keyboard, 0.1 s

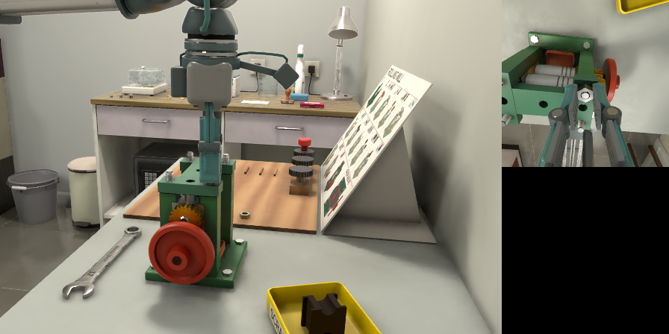R -47 170 578, 0 100 0, 1 0 -100, 16. Base. Camera 336, 1 28 96, 100 -3 0

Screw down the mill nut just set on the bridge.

> e12 x16
